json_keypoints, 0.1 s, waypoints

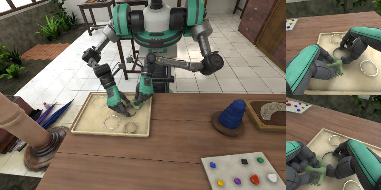R 556 -121 20, -4 49 -87, 99 10 1, 16, tips 19 30 120, 15 79 126, 7 44 74, -10 40 66, -21 39 60. L 509 -92 23, 17 -47 -86, -94 -33 0, 0, tips 16 -44 123, 16 -60 124, 7 -45 62, -10 -43 56, -22 -42 51. Base. Camera 951 39 515, -70 -14 -70, -11 99 -9
{"right": {"points": [561.6, -179.9, 124.6, 538.2, -122.9, 20.0, 574.3, -119.2, 20.3], "thumb": [18.8, 30.1, 119.8], "index": [15.3, 79.1, 125.6], "middle": [6.6, 43.6, 73.8], "ring": [-9.8, 40.1, 66.2], "little": [-21.0, 39.2, 59.7]}, "left": {"points": [488.5, -35.6, 127.2, 499.6, -95.7, 23.4, 518.4, -89.0, 23.5], "thumb": [15.7, -43.8, 122.5], "index": [15.7, -59.9, 124.1], "middle": [6.6, -44.9, 62.4], "ring": [-10.3, -43.1, 56.0], "little": [-22.0, -41.9, 50.5]}, "base": [0.0, 0.0, 0.000]}

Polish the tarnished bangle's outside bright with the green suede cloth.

{"right": {"points": [563.2, -179.9, 120.9, 513.8, -125.5, 16.9, 598.7, -116.4, 16.4], "thumb": [16.9, -0.7, 120.8], "index": [13.5, 114.5, 118.4], "middle": [6.6, 43.7, 73.7], "ring": [-9.8, 40.2, 65.5], "little": [-20.7, 39.3, 59.8]}, "left": {"points": [489.3, -35.6, 126.5, 500.2, -95.6, 22.7, 519.1, -88.9, 22.7], "thumb": [16.6, -51.0, 119.7], "index": [16.9, -52.1, 121.8], "ring": [-9.8, -41.9, 56.4], "little": [-21.6, -41.9, 50.5]}, "base": [0.2, 0.1, 0.000]}
